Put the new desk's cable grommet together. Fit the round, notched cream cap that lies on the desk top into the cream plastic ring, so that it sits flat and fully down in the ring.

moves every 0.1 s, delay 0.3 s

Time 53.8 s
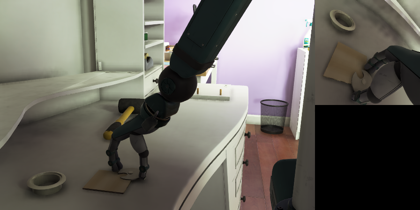C514 R488579425500600500417500555058t515510625i521583625m504583625e559457383

Rt500499500i500494500m500499500
hold
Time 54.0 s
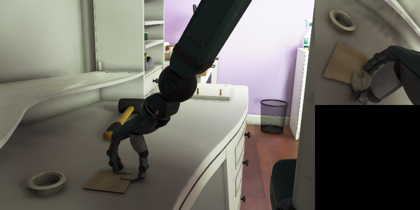C514 R488579425500600500417500555052t515513625i521580626m504580626e559457383

Rt500502499i500499499m500498499
Rt500508499i500497499m500496499
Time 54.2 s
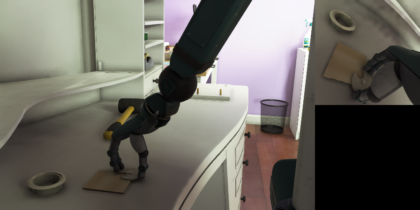C514 R488579425500600500417500555049t515513625i521578625m504578626e559457383

R501500500t500509499i500497499
R500498500i500496500
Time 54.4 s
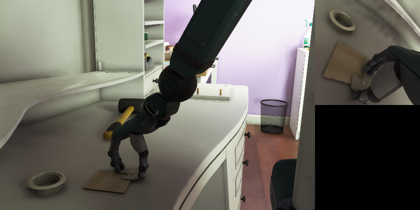C514 R488579425500600500417500555049t515512625i521575626m504578626e559457383

R500495500t500506500i500496500m500497500
R501492500t500507500
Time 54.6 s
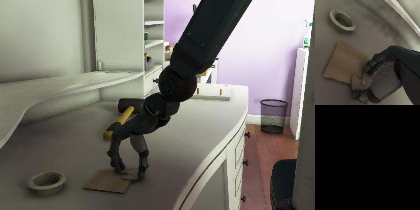C514 R488579425500600500417500555044t515515624i521574625m504576625e559457383

R503489498t500508499i500496499m500496499
R505485496t501509499i499495499
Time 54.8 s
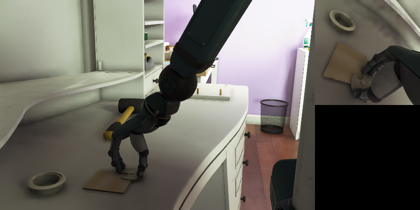C514 R488579425500600500417500555041t515517624i521572625m504576625e559457383

R509482494
R512481492
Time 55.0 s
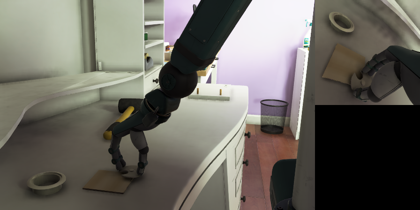C514 R488577425500600500417500555041t515518625i521572625m504575625e560456382

R510485493
R505493496
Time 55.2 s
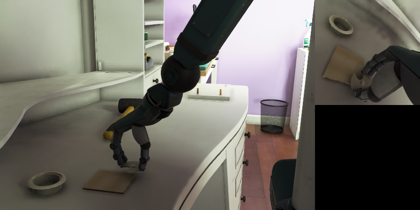C514 R490573424500600500417500555041t515517625i521572625m504575625e563454380

hold
hold
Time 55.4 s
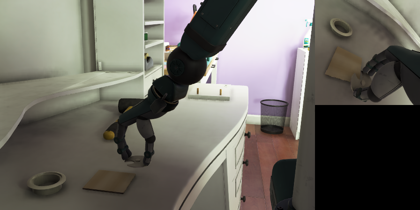C514 R492569422499600500417499555041t515517625i521572625m503575625e567451378

hold
R493496499500499500500
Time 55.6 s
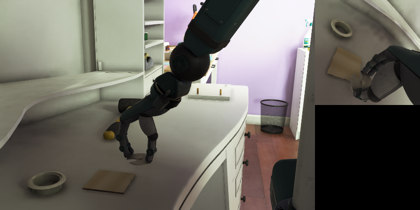C514 R493568422500600500417500555041t515517625i521572625m503575625e569450376

R486491497500497500500
R478487494500496500500
R470484492500495500500
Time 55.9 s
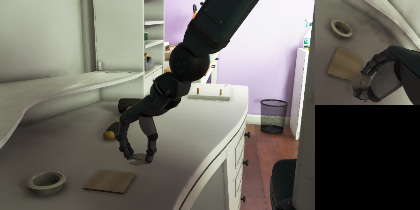C514 R493568422500600500417500555041t515517625i521572625m503575625e569450376

R464486491500494500500
R459489489500494500500
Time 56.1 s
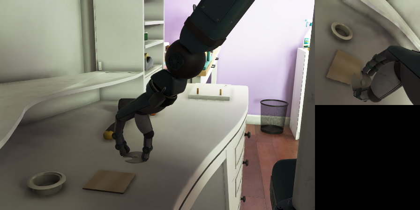C514 R490566421500600500416500554041t515517625i521572625m503575625e568450376

R457494488500494500500
R457498489500494500500
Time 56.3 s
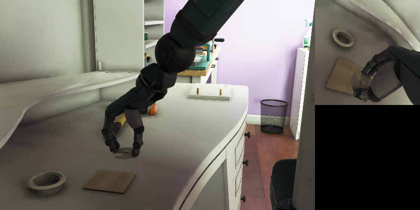C514 R484563420500600500414500551041t515517625i521572625m503575625e567451375

R463500490500495501500
R472499491500497501500
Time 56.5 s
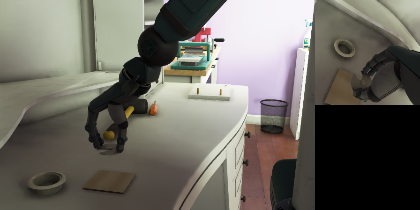C514 R475561418500600500411500546041t515517625i521572625m503575625e563453375

R480499493500498501500
R486500495
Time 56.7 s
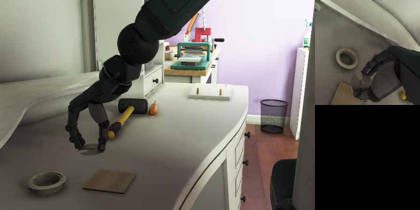C514 R466560415501600500409501542041t515517625i521572625m503575625e558455376

R492500498500499500500
hold
